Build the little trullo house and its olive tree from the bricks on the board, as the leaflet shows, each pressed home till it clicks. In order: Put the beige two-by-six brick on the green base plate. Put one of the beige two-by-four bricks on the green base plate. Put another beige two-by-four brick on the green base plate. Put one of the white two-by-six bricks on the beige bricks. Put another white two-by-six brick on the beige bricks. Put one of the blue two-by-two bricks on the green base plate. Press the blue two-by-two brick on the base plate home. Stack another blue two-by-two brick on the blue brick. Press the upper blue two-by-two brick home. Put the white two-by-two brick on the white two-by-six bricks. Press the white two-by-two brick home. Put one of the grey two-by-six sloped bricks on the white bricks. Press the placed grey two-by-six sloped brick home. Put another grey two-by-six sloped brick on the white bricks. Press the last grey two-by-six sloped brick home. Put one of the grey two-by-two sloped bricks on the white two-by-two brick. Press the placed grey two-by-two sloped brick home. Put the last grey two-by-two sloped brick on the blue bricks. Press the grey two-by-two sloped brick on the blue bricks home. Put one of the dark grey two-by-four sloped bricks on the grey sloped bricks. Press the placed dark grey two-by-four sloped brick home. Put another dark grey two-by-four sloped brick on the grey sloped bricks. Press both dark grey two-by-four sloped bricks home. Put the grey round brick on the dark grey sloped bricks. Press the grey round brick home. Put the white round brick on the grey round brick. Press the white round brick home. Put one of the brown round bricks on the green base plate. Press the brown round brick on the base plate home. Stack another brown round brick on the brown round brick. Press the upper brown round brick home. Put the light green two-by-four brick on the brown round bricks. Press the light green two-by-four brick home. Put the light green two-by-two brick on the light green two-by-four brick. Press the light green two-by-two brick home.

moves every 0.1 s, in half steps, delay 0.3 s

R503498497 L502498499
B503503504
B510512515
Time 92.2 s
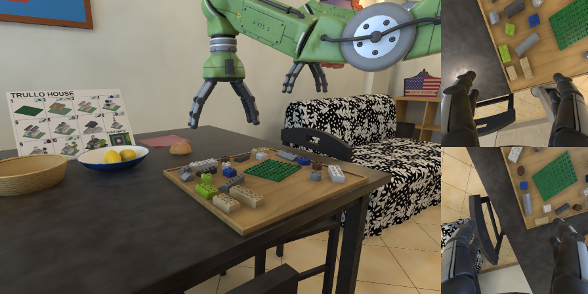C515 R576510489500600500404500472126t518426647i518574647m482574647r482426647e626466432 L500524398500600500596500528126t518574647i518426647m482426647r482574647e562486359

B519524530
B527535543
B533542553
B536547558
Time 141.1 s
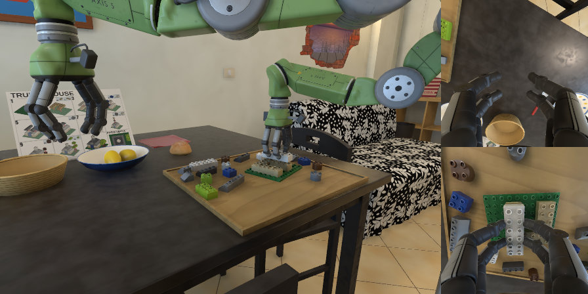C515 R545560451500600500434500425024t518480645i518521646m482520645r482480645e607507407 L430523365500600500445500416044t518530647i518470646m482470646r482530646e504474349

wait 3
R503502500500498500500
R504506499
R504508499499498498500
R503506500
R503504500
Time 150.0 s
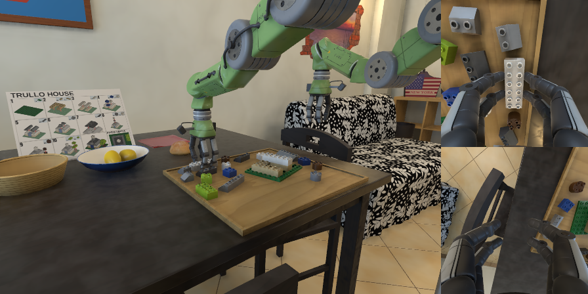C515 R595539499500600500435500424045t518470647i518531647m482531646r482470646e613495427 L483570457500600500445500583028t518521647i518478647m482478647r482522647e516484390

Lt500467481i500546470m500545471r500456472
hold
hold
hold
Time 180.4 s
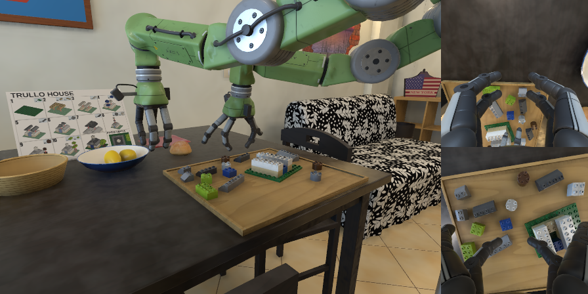C515 R507550441491598516585499553126t518401631i518604628m482531646r482469646e587492408 L455539407500600500444500583045t518530647i518470647m482469646r482530647e516483360

R493530498501490502500
R500524500
R503516500
R503508500
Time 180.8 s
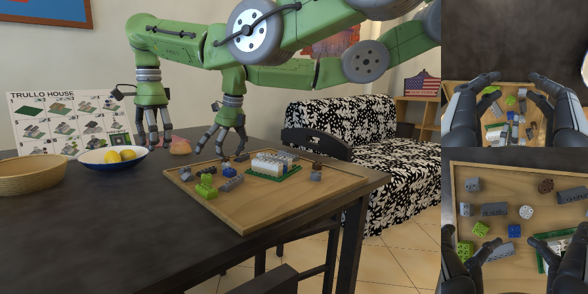C515 R502556440488598514576500565126t518401631i518604628m482531646r482469646e584492409 L455539407500600500444500583045t518530647i518470647m482469646r482530647e516483360

R504506499
hold
R502502499
hold
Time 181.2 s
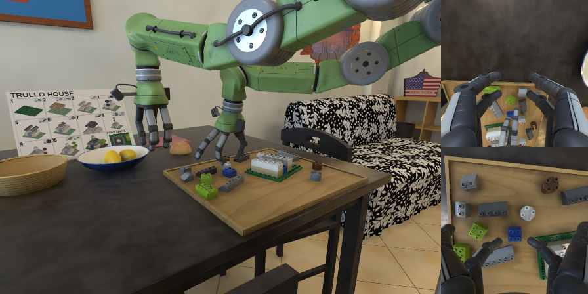C515 R502560441488598515575500566126t518401631i518604628m482531646r482469646e584493409 L455539407500600500444500583045t518530647i518470647m482469646r482530647e516483360

hold
hold
R503506500
R503516500498500501500
R503524500
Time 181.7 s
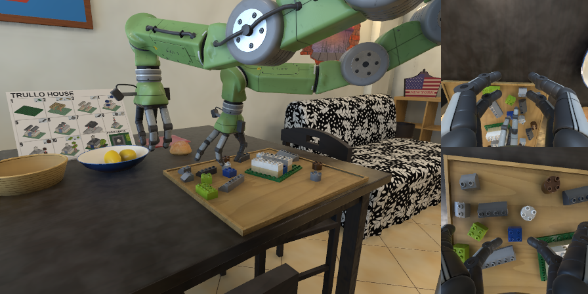C515 R502560440488598515575500566126t518401631i518604628m482531646r482469646e584493409 L455539407500600500444500583045t518530647i518470647m482469646r482530647e516483360

R503528497
R503524497
R503520500
R503514500
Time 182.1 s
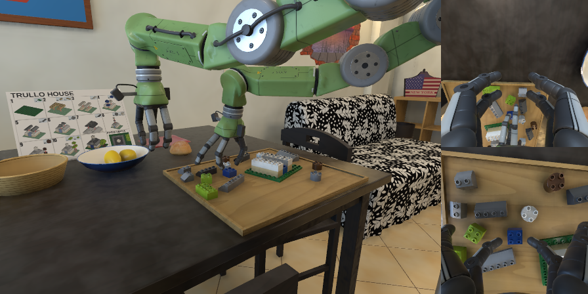C515 R502565440488598514575500566126t518401631i518604628m482531646r482469646e583494409 L455539407500600500444500583045t518530647i518470647m482469646r482530647e516483360

R503510500
R502506499
hold
hold
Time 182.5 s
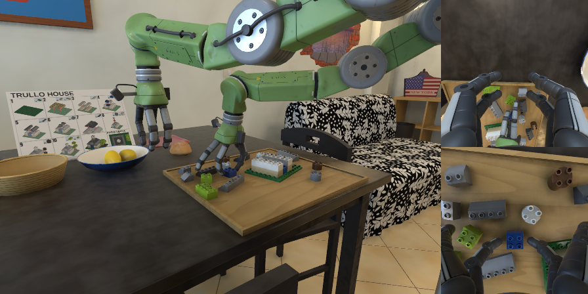C515 R502569440488598514576500566126t518401631i518604628m482531646r482469646e583495409 L455539407500600500444500583045t518530647i518470647m482469646r482530647e516483360

hold
Rt500501501m500490500r500510500
Rt500500501
Rr500508500
hold
Rt500500499m500497500r500503500
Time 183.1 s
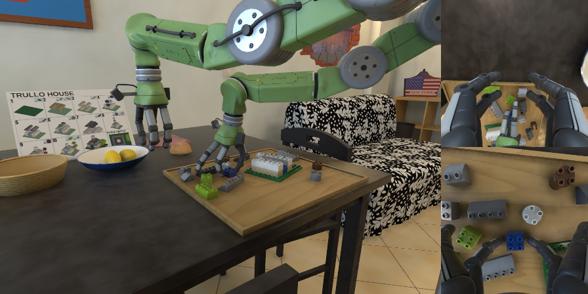C515 R502569440487598514575500566126t518402631i518604628m482527647r482473646e583495409 L455539407500600500444500583045t518530647i518470647m482469646r482530647e516483360

Rt500499499m500496500r500504500
Rm500495500r500506500
Rt500501500m500494499r500507499
Rt500501501m500493499r500507499
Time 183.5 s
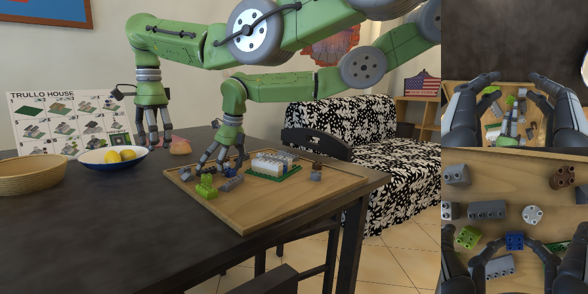C515 R502569440487598514575500566126t518402631i518604628m482523647r482477647e583495409 L455539407500600500444500583045t518530647i518470647m482469646r482530647e516483360

Rm500492498r500508498
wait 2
R503490500
R504476499500502500500
R510456500500508500500
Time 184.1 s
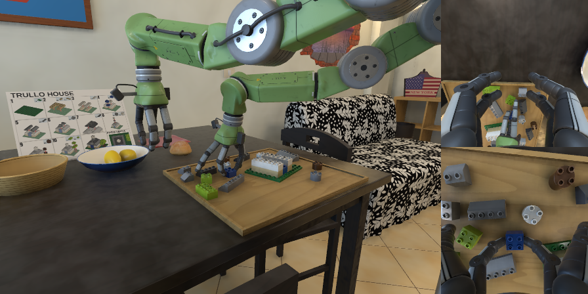C515 R502569440487598514575500566126t518402632i518604628m482522647r482478647e583495409 L455539407500600500444500583045t518530647i518470647m482469646r482530647e516483360

R521444501500516500500
R537440501500530500500
R552444501500544500500
R559454503502554499500
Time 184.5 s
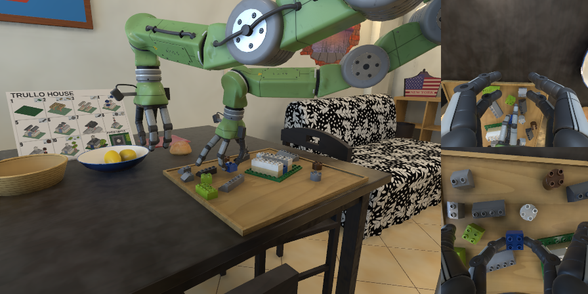C515 R503563440488598514578501563126t518402632i518604628m482522647r482478647e584494409 L455539407500600500444500583045t518530647i518470647m482469646r482530647e516483360

R563464505500556497500
R565472504499558498500
R565476504499558498500
R565482504500558497500
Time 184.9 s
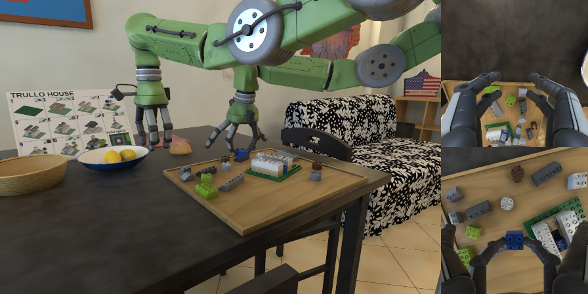C515 R516551441493598518595501530126t518402632i518604628m482522647r482478647e593495406 L455539407500600501444500583045t518530647i518470647m482469646r482530647e516483360

R567486502500558497500
R567492502499558498500
R565494504499558498500
R563500505500556497500
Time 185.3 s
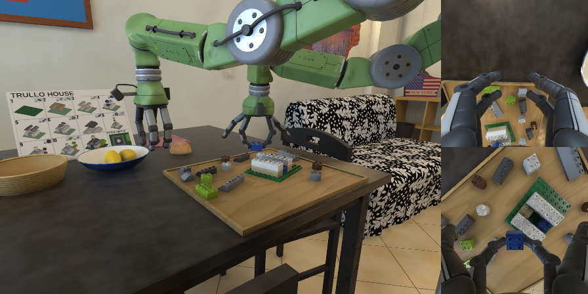C515 R527548441500598519600501494126t518402632i518604628m482522647r482478647e599495405 L455539407500600500444500583045t518530647i518470647m482469646r482530647e516483360

R559506503500552497500
R551512502499544498500
R542518501499536498500
R528524500500524497500
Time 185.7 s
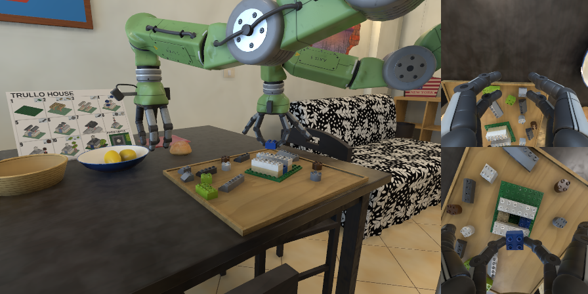C515 R540547442508598517589501455126t518402632i518604628m482522647r482478647e606496403 L455539407500600500444500583045t518530647i518470647m482469646r482530647e516483360

R516526500502514499500
R507520499
R503514500
R502510499
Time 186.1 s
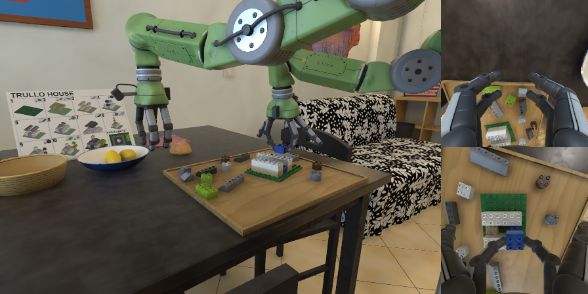C515 R548552442512598514576500435126t518402632i518604628m482522647r482478647e611498402 L455539407500600500444500583045t518530647i518470647m482469646r482530647e516483360

R502508499
hold
R503502500
hold
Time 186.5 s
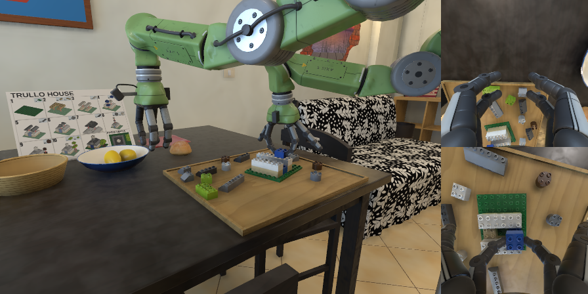C515 R548554442512598514576500435126t518402632i518604628m482522647r482478647e611499402 L455539407500600500444500583045t518530647i518470647m482469646r482530647e516483360

R502500499
R502500499
hold
hold
hold
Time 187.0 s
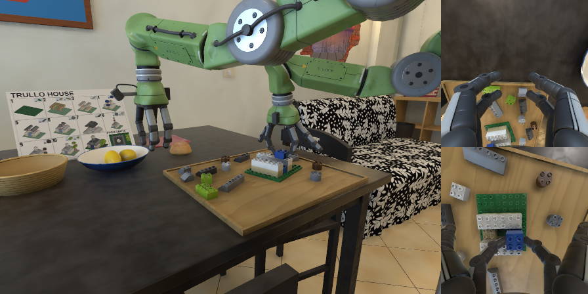C515 R548555442512598514576500435126t518402632i518604628m482522647r482478647e611499402 L455539407500600500444500583045t518530647i518470647m482469646r482530647e516483360

R502502499505500496500
R500504497509500492500
R500506497511500491500
R499504498509500492500
R502506499
R502506499
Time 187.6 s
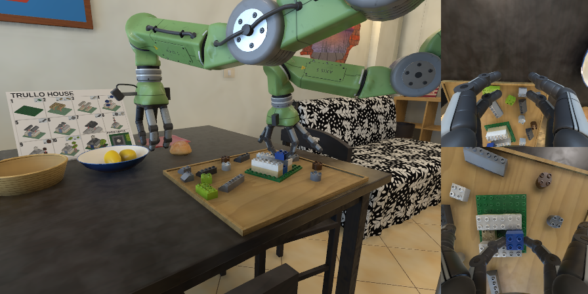C515 R548556442515597517576500435126t518402632i518604628m482522647r482478647e610499402 L455539407500600500444500583045t518530647i518470647m482469646r482530647e516483360

hold
R502502499
R500500497
hold
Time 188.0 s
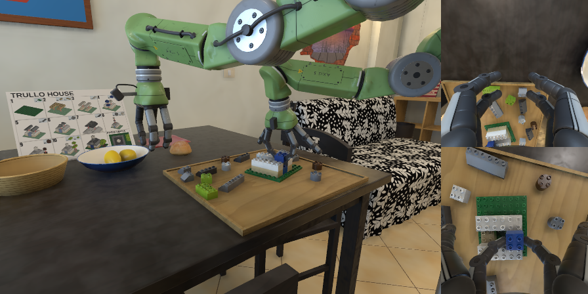C515 R548557442518596521576500435126t518402632i518604628m482522647r482478647e609499402 L455539407500600500444500583045t518530647i518470647m482469646r482530647e516483360

R500500497
R502504499498500501500
R503506500494500505500
R504506502491500508500
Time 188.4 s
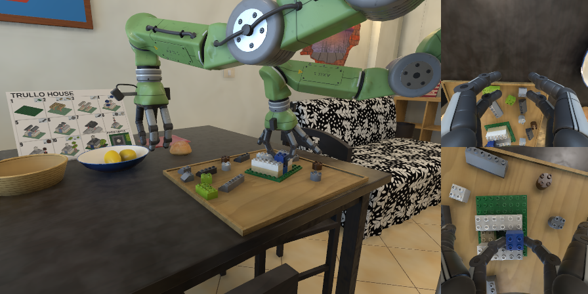C515 R548557442518596521576500435126t518402632i518604628m482522647r482478647e609500402 L455539407500600500444500583045t518530647i518470647m482469646r482530647e516483360

R505506503492500509500
R505506503492500509500
hold
R503502500
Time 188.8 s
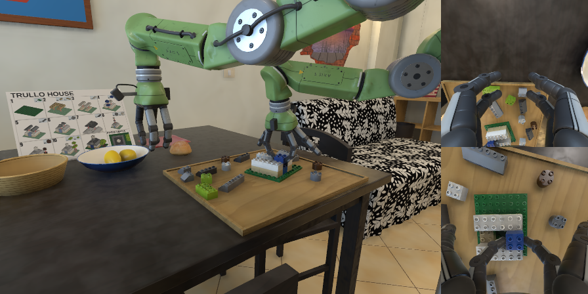C515 R548559442516597517576499435126t518402632i518604628m482522647r482478647e610500402 L455539407500600500444500583045t518530647i518470647m482469646r482530647e516483360

hold
hold
R502498499
hold
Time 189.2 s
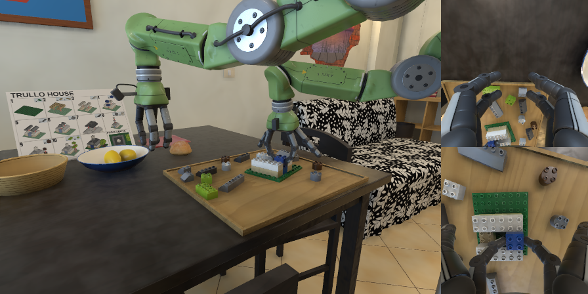C515 R548560443512598514576500435126t518402632i518604628m482522647r482478647e611501402 L455539407500600500444500583045t518530647i518470647m482469646r482530647e516483360

hold
R503502500497500503500
R503506500
R503506500
R502504499498500501500
R502504499
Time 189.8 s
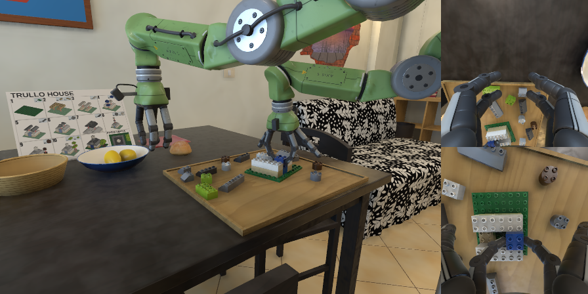C515 R548560442511598513576500435126t518402632i518604628m482522647r482478647e611501402 L455539407500600500444500583045t518530647i518470647m482469646r482530647e516483360

R503504500
R503504500
R502502499
hold
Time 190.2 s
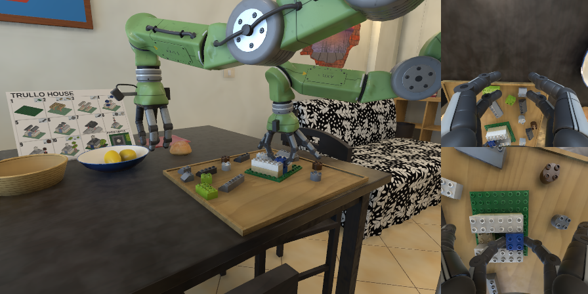C515 R548561443510599512576500435126t518402632i518604628m482522647r482478647e611501402 L455539407500600500444500583045t518530647i518470647m482469646r482530647e516483360

hold
hold
Rt500512509m500514500r500486500
Rt500501501m500513500r500487500
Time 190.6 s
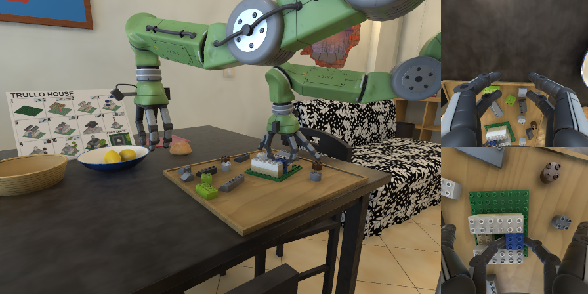C515 R548562443510599512576500435126t518402632i518604628m482522647r482478647e612502402 L455539407500600500444500583045t518530647i518470647m482469646r482530647e516483360

Rt500496497m500513500r500487500
Rt500491493m500508499r500492499
Rm500501499r500499499
Rm500498499r500502499
hold
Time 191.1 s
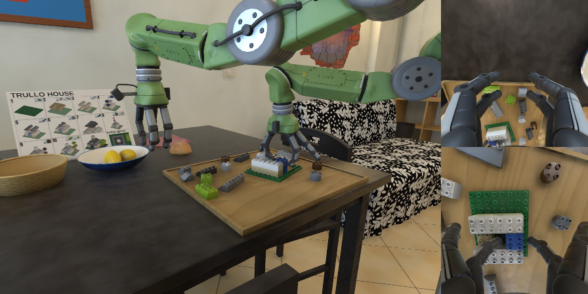C515 R548562442510599512576500435126t518405634i518604628m482533648r482467648e612502402 L455539407500600500444500583045t518530647i518470647m482469646r482530647e516483360

Rt500501500
Rt500501501
Rt500502501
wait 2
R503496500
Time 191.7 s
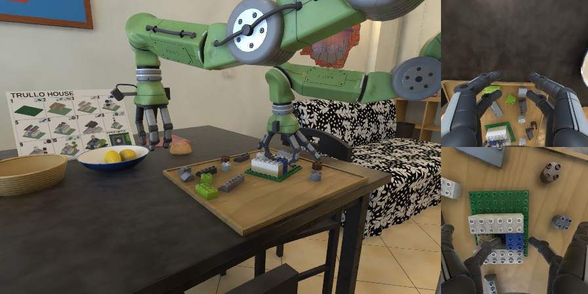C515 R548562442510599512576500435126t518400631i518604628m482533646r482467646e612502402 L455539407500600500444500583045t518530647i518470647m482469646r482530647e516483360

R503492500
R502486499
R502482499
R502476499
R502474499502502499500
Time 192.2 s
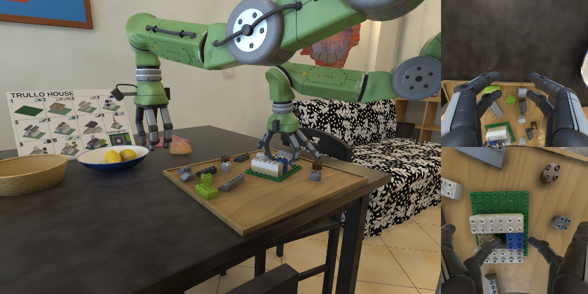C515 R548560443510599512576500435126t518401631i518604628m482533646r482467646e612501402 L455539407500600500444500583045t518530647i518470647m482469646r482530647e516483360

hold
R500496497503500497500
hold
R502500499502500499500
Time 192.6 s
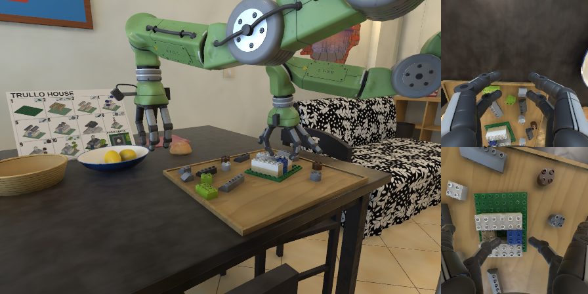C515 R548556442511599513575500434126t518401631i518604628m482533646r482467646e611500402 L455539407500600500444500583045t518530647i518470647m482469646r482530647e516483360

hold
hold
Rt500509508m500488501r500512501
Rt500501502m500491503r500509503
Rt500499499m500491502r500509502
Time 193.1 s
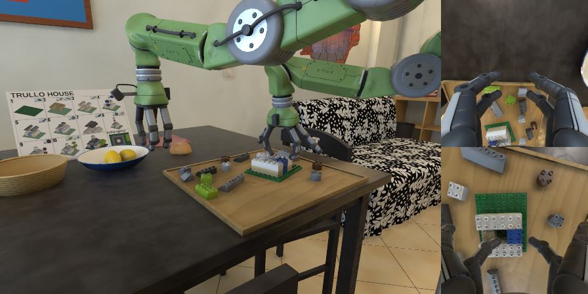C515 R548556442512598514576500434126t518401631i518604628m482533646r482467646e611500402 L455539407500600500444500583045t518530647i518470647m482469646r482530647e516483360

Rt500495495m500488500r500512500
Rt500497497m500486499r500514499
Rt500499499m500486498r500514498
hold
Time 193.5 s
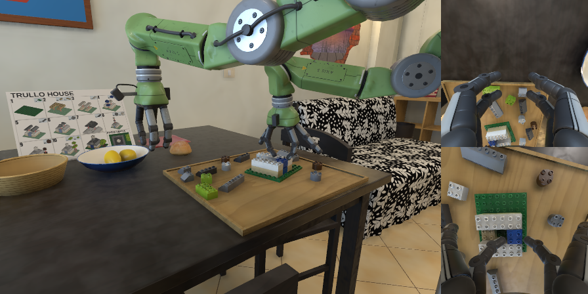C515 R548556442512598514576500434126t518403633i518604628m482524649r482476649e611500402 L455539407500600500444500583045t518530647i518470647m482469646r482530647e516483360

Rm500495499r500505499
Rt500499499
hold
hold
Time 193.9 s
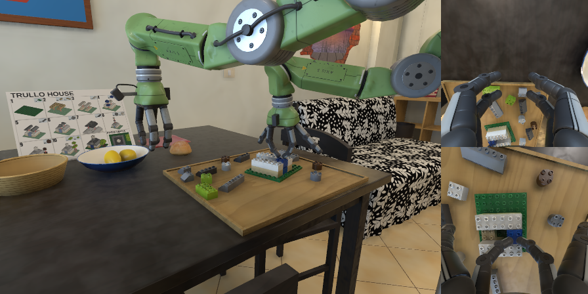C515 R548556442512598514576500434126t518402631i518604628m482510647r482490647e611500402 L455539407500600500444500583045t518530647i518470647m482469646r482530647e516483360

R503504500t500501501
R503508500t500501501
R502510499
R503512497t500499499m500499500
R503520497
